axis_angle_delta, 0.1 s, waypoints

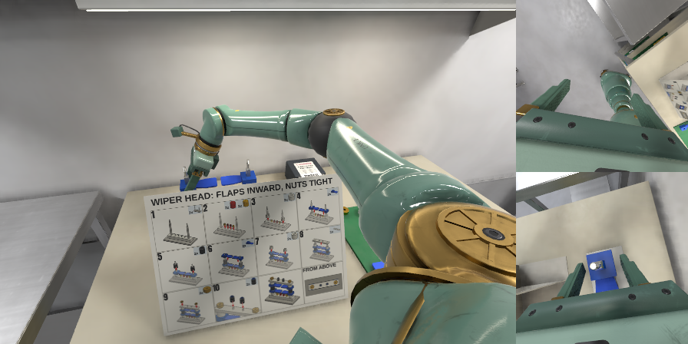R 609 -332 149, 29 41 -86, 81 -59 -1, 63. L 425 304 402, 0 0 -100, 0 -100 0, 110. Base. Head -49 35. Camera 106 -66 568, 54 -61 -58, -75 -66 0

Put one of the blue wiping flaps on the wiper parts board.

right position: 0.0 -0.1 0.0; gripper: 2.4
left position: 0.0 0.0 0.0
base: 0.0 0.0 0.1
head: 0.1 0.1
